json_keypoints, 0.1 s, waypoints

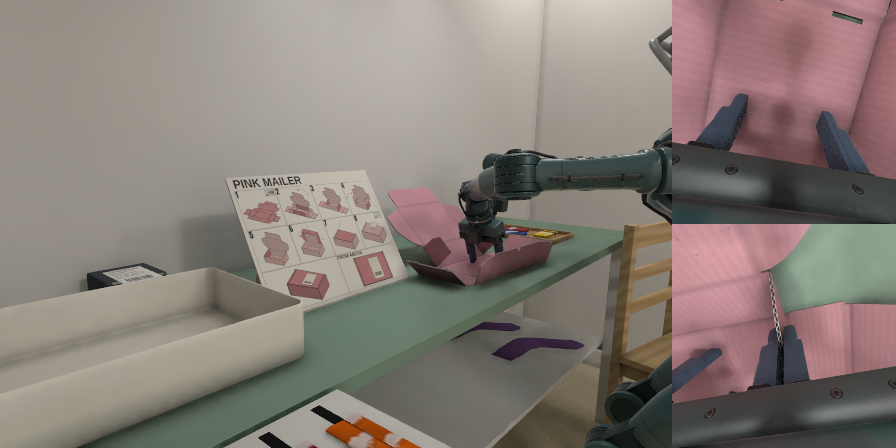R 551 -48 66, 8 -1 -100, -12 -99 0, 3. L 501 69 17, -4 -35 -94, -99 13 0, 71. Base. Camera -1 1288 331, 64 -75 -17, -76 -65 0
{"right": {"points": [540.9, -46.9, 185.8, 552.4, -36.3, 66.3, 549.6, -59.2, 66.2]}, "left": {"points": [506.3, 111.0, 129.6, 455.6, 75.1, 17.2, 546.1, 62.9, 17.4]}, "base": [0.0, 0.0, 0.000]}

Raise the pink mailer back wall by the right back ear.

{"right": {"points": [503.9, -39.7, 159.8, 521.4, -28.8, 40.9, 518.6, -53.3, 40.9]}, "left": {"points": [503.2, 112.0, 111.6, 452.2, 76.5, -1.0, 544.0, 66.3, -1.5]}, "base": [0.4, 0.4, 0.001]}
